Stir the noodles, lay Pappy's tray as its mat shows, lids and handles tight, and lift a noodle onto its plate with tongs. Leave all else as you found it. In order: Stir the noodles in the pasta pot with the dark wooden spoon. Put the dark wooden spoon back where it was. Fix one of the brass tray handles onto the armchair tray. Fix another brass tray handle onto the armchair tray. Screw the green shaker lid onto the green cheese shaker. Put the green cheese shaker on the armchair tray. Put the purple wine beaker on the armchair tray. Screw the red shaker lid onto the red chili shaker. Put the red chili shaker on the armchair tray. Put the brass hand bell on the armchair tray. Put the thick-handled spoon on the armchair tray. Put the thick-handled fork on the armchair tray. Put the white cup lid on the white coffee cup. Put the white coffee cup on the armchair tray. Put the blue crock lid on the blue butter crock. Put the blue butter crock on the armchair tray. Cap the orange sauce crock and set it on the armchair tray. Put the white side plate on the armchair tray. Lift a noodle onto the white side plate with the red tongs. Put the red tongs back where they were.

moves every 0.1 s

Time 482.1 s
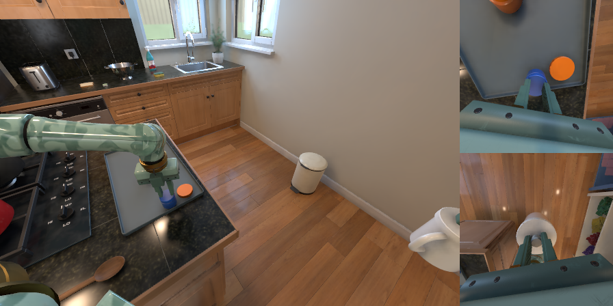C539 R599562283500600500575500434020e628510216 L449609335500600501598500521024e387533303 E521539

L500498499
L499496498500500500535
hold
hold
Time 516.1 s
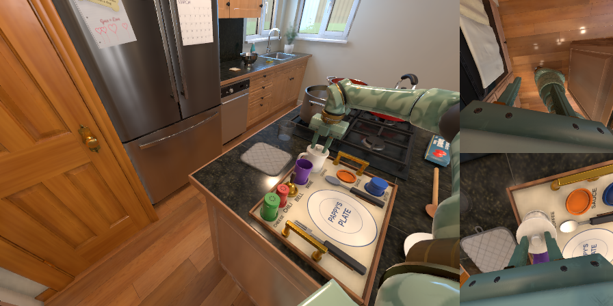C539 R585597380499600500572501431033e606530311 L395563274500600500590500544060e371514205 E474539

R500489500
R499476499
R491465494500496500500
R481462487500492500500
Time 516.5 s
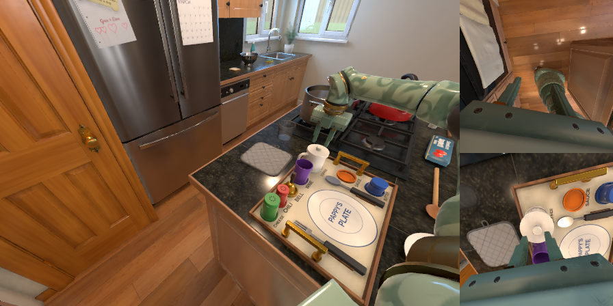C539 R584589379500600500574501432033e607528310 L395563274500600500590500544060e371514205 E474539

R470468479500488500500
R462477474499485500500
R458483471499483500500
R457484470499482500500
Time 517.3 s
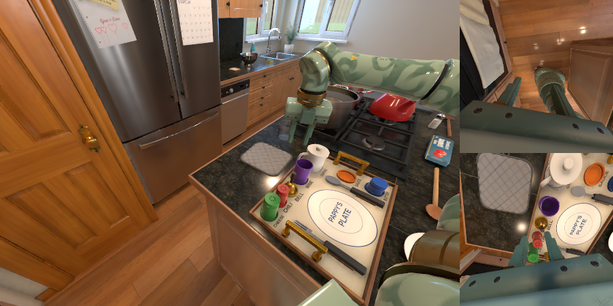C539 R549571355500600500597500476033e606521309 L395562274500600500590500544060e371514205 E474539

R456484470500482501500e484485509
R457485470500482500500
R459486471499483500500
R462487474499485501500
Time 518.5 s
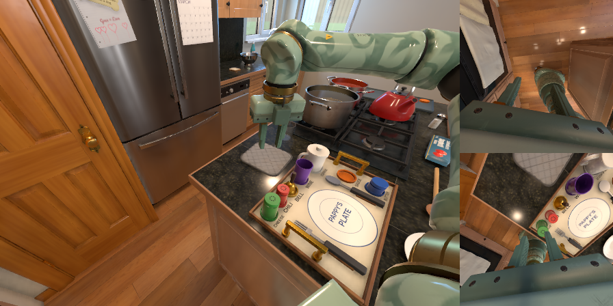C539 R525562338500600500599500510033e594511315 L395562274500600500590500544060e371514205 E474539

B487497504
B478495507
B469492509
B460490511
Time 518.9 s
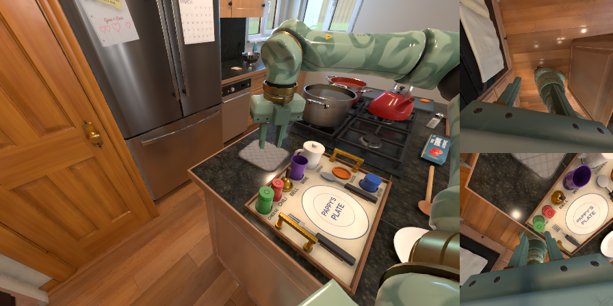C539 R526562338500600500599500510033e593511316 L396562274500600500590500544060e370514207 E474539

B452488514
B445487516
B440485517
B435484518
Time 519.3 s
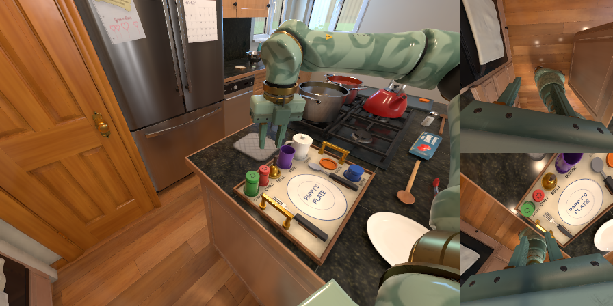C539 R525562338500600500599500510033e593511317 L396562274500600500590500544060e369514209 E474539

R501500499 B432483520
B431483520
B430482520
B431483520
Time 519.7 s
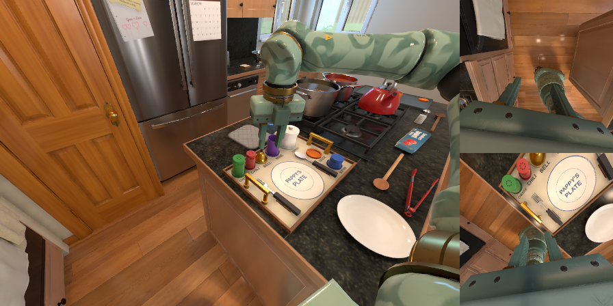C539 R525562338500600500599500510033e594511315 L395562274500600500590500544060e371514205 E474539

B434484519
B437484518
B442485517
B448487515
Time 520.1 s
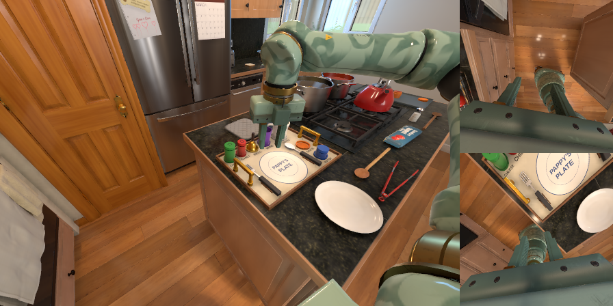C539 R525562338500600500599500510033e592511317 L395562274500600500590500544060e369514208 E474539

B455489513
B463491511
B472493508
B481496505
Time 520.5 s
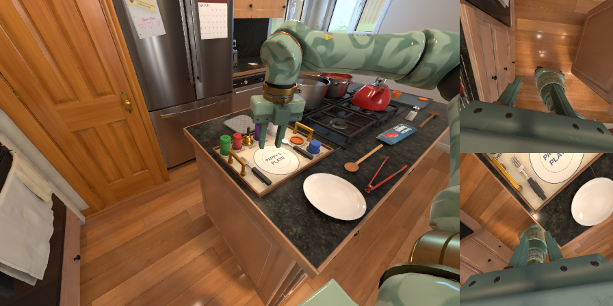C539 R525562338500600500599500510033e593511316 L395562274500600501590500544060e370514207 E474539

B490498503
B496498501
B496494502
B491488503
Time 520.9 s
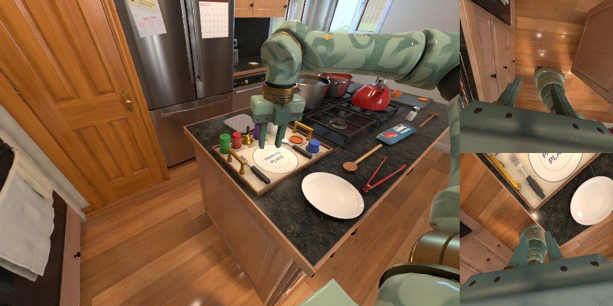C539 R526562338500600500599500510033e594511314 L396563274500600500590500544060e371514205 E474539

B485482505
B481477506
B477473508
B474469509
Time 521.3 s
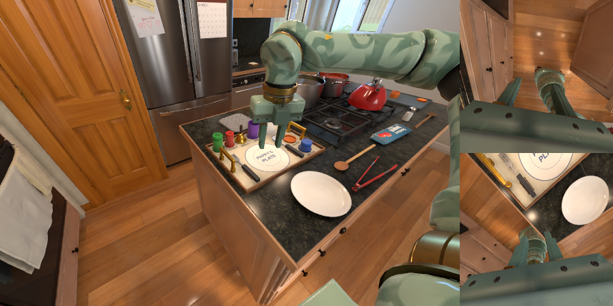C539 R525562338500600500599500510033e594511315 L395562274500600500590500544060e371514205 E474539

B472465510
B470463510
B468461511
B468461511
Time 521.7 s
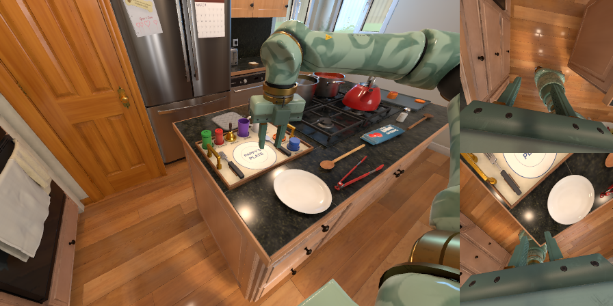C539 R525562338500600500599500510033e592511315 L395562274500600500590500544060e368514206 E474539

B469461511
B470463510
B471465510
B474468509
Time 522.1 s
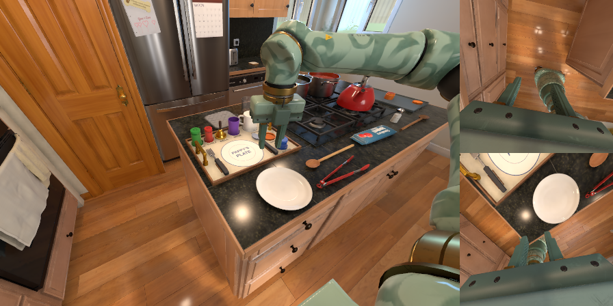C539 R525562338500600500599500510033e592511315 L395562274500600500590500544060e368514206 E474539

B477471508
B480476506
B484481505
B489487504
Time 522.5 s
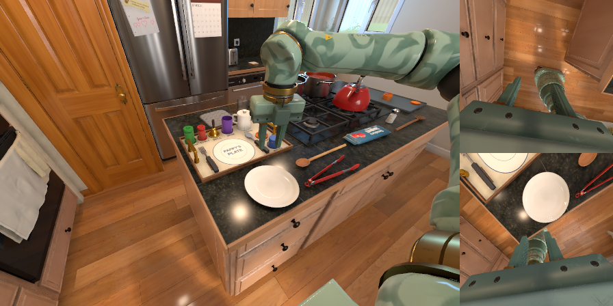C539 R525562338500600500599500510033e593511315 L395562274499600500590500544060e369514206 E474539

B494493502
B498496500
B502493496
B505485492
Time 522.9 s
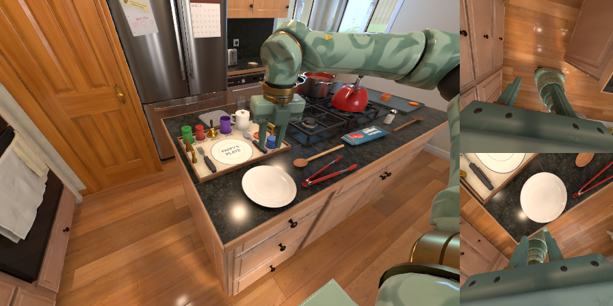C539 R526562338500600500599500510033e594511315 L396563274500600501590500544060e371514205 E474539

B507476486
B509468481
B511460477
B513453473
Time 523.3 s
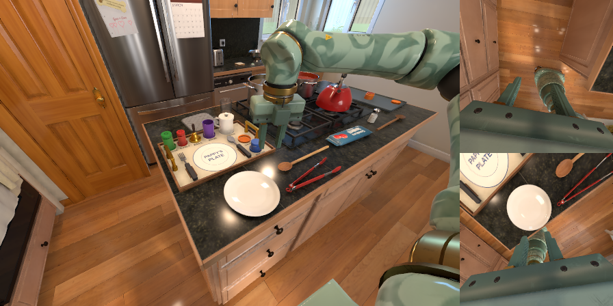C539 R525562338500600500599500510033e592511314 L396562274500600500590500544060e369514202 E474539

B514447470
B515441466
B516436464
B517433462
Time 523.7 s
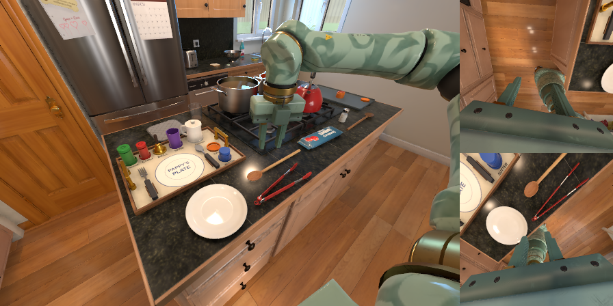C539 R525562338500600500599500510033e590511314 L395562274500600500590500544060e368514201 E474539

B517431461
B518430460
B518429460
B518430460
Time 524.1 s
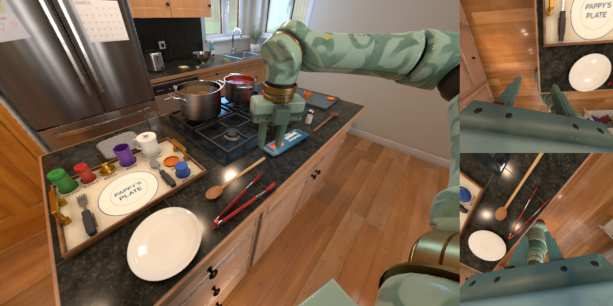C539 R525562338500600500599500510033e590511313 L395562274500600500590500544060e368514200 E474539

B517433462
B516437464
B515441466
B514445469
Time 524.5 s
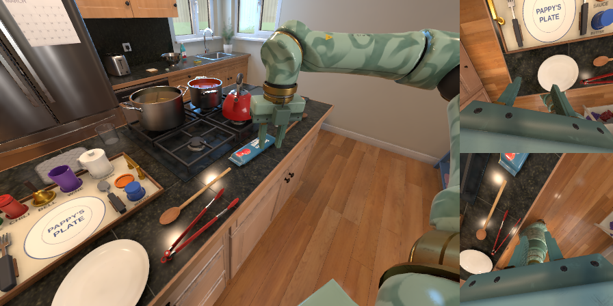C539 R525562338500600500599500510033e591511314 L395562274500600500590500544060e369514201 E474539

B513452472
B511459477
B509467481
B507475486
